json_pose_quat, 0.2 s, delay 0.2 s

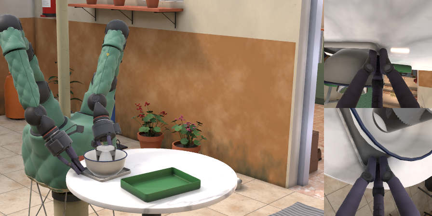R 489 -293 18, 51 38 -77, 77 19 61, 8. L 484 -154 19, 61 -23 -76, -16 90 -40, 6. Camera 1926 -1319 645, -69 69 -22, 70 71 1
{"right": {"position": [0.489, -0.293, 0.018], "rotation": [0.105, 0.547, 0.765, 0.323], "gripper": 0.008}, "left": {"position": [0.484, -0.154, 0.019], "rotation": [0.301, -0.142, 0.928, -0.169], "gripper": 0.006}}

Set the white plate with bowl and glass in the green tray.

{"right": {"position": [0.496, -0.286, 0.045], "rotation": [0.100, 0.546, 0.765, 0.328], "gripper": 0.000}, "left": {"position": [0.493, -0.155, 0.045], "rotation": [0.296, -0.131, 0.930, -0.176], "gripper": 0.000}}
